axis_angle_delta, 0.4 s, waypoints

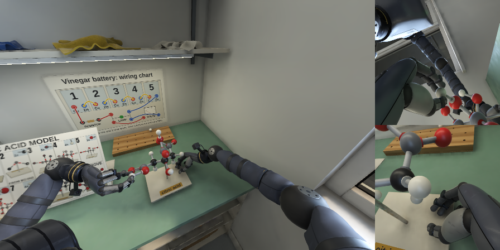R 511 231 36, -57 45 -68, 72 68 -15, 22, tips 15 28 124, 24 65 125, 6 65 125, -10 41 66, -22 39 60. L 302 322 199, 76 -62 -21, 61 78 -12, 14, tips 15 -32 125, 25 -61 126, 7 -62 125, -10 -43 56, -22 -42 51. Base. Head 22 33. Camera 129 31 591, 78 31 -54, 37 -93 0

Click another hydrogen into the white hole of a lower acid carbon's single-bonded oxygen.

right position: -0.4 -0.3 -1.9; rotation: -0.83 0.48 0.27 1.9; gripper: 3.0; thumb: 0.0 0.0 0.0; index: 0.0 0.0 0.0; middle: -0.3 1.6 0.7; ring: 0.0 0.0 0.0; little: 0.0 0.0 0.0
left position: 0.7 0.0 -0.3; rotation: -0.44 0.87 0.20 0.2; gripper: 0.0; thumb: 0.2 -1.0 -0.3; index: -0.1 0.5 -0.1; middle: 0.0 0.4 -0.1; ring: 0.0 0.0 0.0; little: 0.1 0.1 0.1
base: 0.0 0.0 0.0
head: -0.2 0.0
